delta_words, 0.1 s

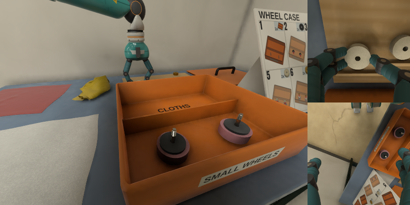R 189 -141 -18, 0 100 0, -71 0 71, 126, tips 0 -75 146, 12 74 147, -12 74 147. L -62 162 455, 0 100 1, 97 0 24, 35, tips 0 26 145, 12 -27 146, -12 -25 146. Base. Head 45 30. Camera 202, 0 50 87, 100 0 0

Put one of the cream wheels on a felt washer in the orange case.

L up 6 close 15t500489497i500509498m500509498
